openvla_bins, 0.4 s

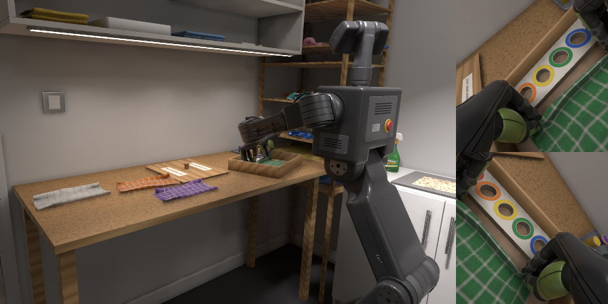R 217 28 1827, 12 98 14, -95 7 30, 0, tips 16 37 123, 21 49 125, 5 46 125, -13 47 122, -28 49 109. L 122 58 1671, 12 98 14, 70 1 -71, 0, tips 14 -41 125, 21 -50 126, 4 -48 125, -13 -47 122, -28 -49 109. Base. Camera 453, 3 -98 -22

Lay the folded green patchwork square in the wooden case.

129 127 128 128 127 130 0 126 114 136 129 141 133 127 138 131 128 133 128 127 133 128 129 126 127 129 128 129 0 126 144 137 129 116 134 128 118 131 128 122 128 127 123 128 128 128 128
